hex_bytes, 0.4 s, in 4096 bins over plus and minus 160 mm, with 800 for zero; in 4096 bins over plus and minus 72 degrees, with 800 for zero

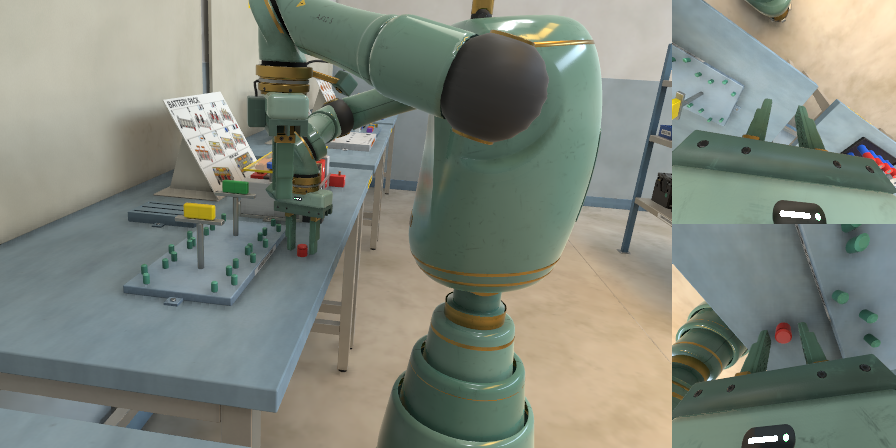R -50 376 1022, 1 100 0, -92 1 40, 40. L -63 164 673, 0 100 1, 21 1 -98, 34. Base. Camera 397, 2 30 95, 100 -5 0

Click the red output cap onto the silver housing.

7F77FC826800800800A3A800800800800800800B12800800800
